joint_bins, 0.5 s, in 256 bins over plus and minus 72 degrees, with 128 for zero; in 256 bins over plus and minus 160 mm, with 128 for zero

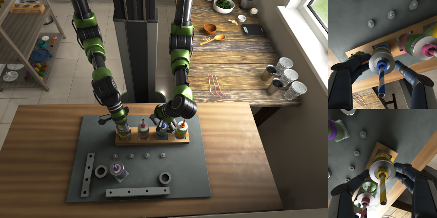R joints -19 2 98 10 -61 165, 511 -53 1002, 0 0 -100, -84 -54 0, 50, tips 0 -35 145, 12 33 147, -12 32 146. L joints -3 12 85 39 -110 76, 512 136 1002, 1 0 -100, -44 -90 0, 50, tips 0 34 145, 12 -33 146, -12 -34 146. Torso joints 838. Base. Camera 890 77 1808, -50 7 -86, 4 100 6

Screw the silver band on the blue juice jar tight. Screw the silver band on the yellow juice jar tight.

128 128 128 128 128 128 72 128 126 128 128 129 129 128 129 129 128 128 128 128 128 128 73 128 129 128 128 127 129 128 126 129 128 128 128 128
